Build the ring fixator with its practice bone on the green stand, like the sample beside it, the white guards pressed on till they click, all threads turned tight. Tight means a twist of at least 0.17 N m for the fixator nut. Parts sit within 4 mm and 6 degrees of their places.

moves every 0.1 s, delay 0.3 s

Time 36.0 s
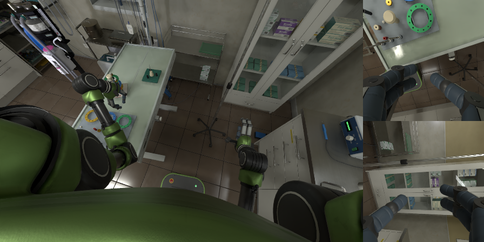C562 R577651321524518595505402517049t500466645i512533646m488533646e540643190 L410658361500600500559500581020t500519645i512482647m488482647e429649283 E511562

B500477500
B500484500
B500491500
B501496501
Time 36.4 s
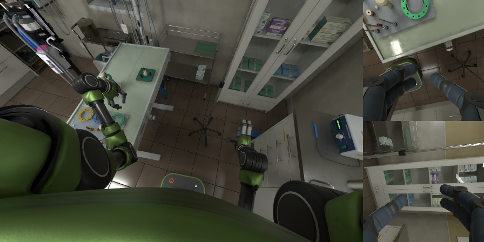C562 R577651321524518596505402517049t500466645i512533646m488533646e542643190 L410658361500600500559500581020t500519645i512482647m488482647e432649283 E511562

B505499503
B512500506
B520500509
R502501502500500500500 B527500512
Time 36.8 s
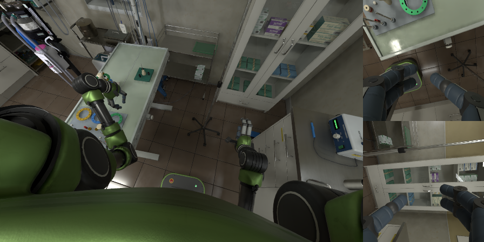C562 R577651321524517596505402517049t500466645i512533646m488533646e543643190 L410658362500600500559500581020t500519645i512482647m488482647e432649283 E511562

B534499515
R502501503 B541499518
B546499521
B551499523
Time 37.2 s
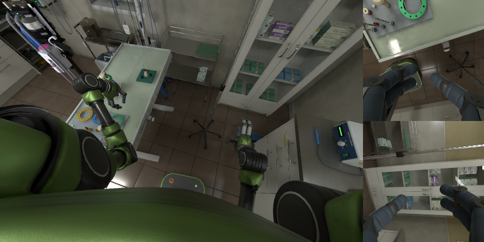C562 R577651321524517596504401517049t500466645i512533646m488533646e543643190 L410658362500600500559500581020t500519645i512482647m488482647e433649284 E511562

B555499525
R500500500 B559500527
B561500528
B563500529
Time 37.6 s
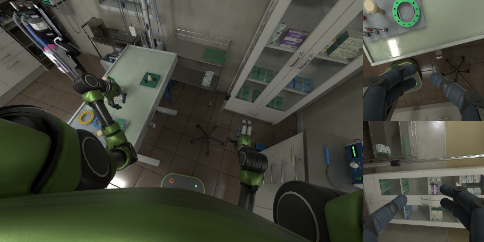C562 R577651321524517596504401517049t500466645i512533646m488533646e543643190 L410658362500600500559500581020t500519645i512482647m488482647e433649283 E511562

B564499529
B565500529
B564500529
B562500529
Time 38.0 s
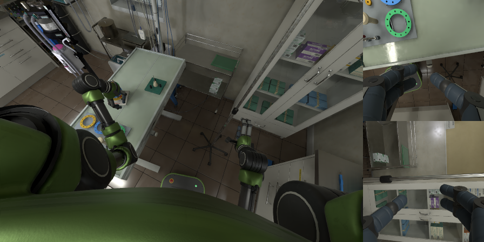C562 R577651321524517596505402517049t500466645i512533646m488533646e543643189 L410658361500600500559500581020t500519645i512482647m488482647e433649282 E511562

B560499527
B557499526
B553499524
B548499522
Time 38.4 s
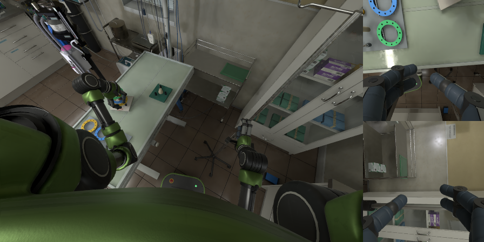C562 R577651321524517596505402517049t500466645i512533646m488533646e543642188 L410659361500600500559500581020t500519645i512482647m488482647e432649282 E511562

B543499519
B536500517
B530500514
B523500511
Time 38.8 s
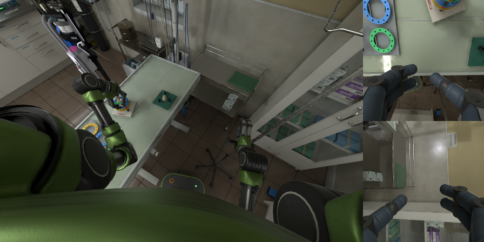C562 R577651320524517595505402517049t500466645i512533646m488533646e542642185 L410659361500600500559500581020t500519645i512482647m488482647e432649280 E511562

B516499507
B508500504
hold
hold
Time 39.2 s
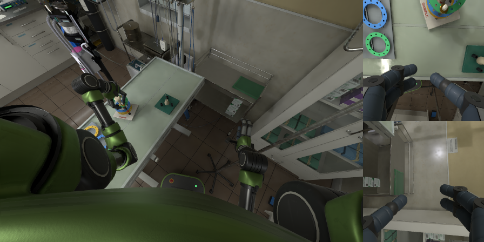C562 R577651320524517595504402517049t500466645i512533646m488533646e543642187 L410659360500600500559500581020t500519645i512482647m488482647e433649281 E511562

hold
hold
hold
hold
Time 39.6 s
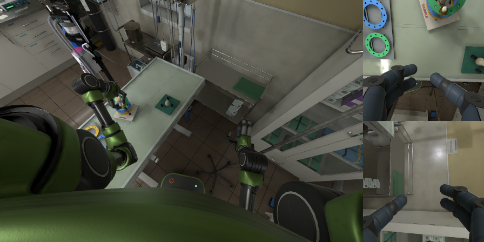C562 R577651321524517596504401517049t500466645i512533646m488533646e543642189 L410658361500600500559500581020t500519645i512482647m488482647e433649283 E511562

hold
hold
hold
E502500
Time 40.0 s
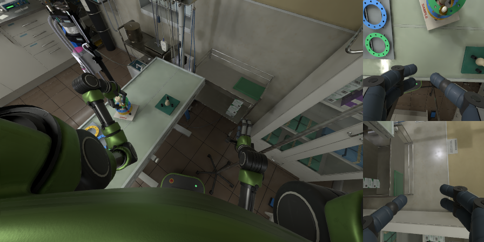C562 R577651321524517596504402517049t500466645i512533646m488533646e543643189 L410659361500600500559500581020t500519645i512482647m488482647e433649282 E511562

E518497
E548493
E582488
E609485
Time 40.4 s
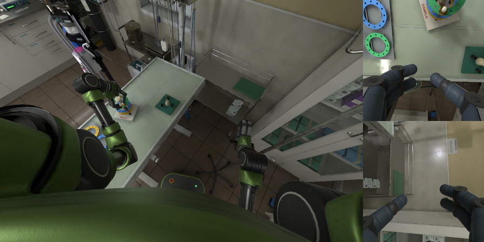C562 R578651320525517595505402517049t500466645i512533646m488533646e542643189 L412659363500600500560500580020t500519645i512482647m488482647e434649284 E512562

E621483
E614484
E589487
hold
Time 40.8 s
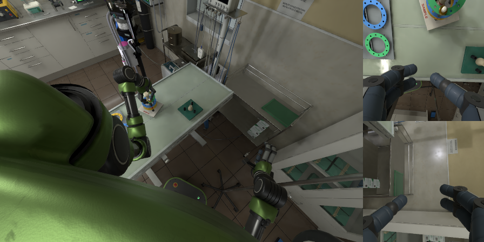C560 R602652289554517582510402514049t500466645i512533646m488533646e526643176 L458659382500600500583500556020t500519645i512482647m488482647e453650300 E530560

hold
hold
hold
hold
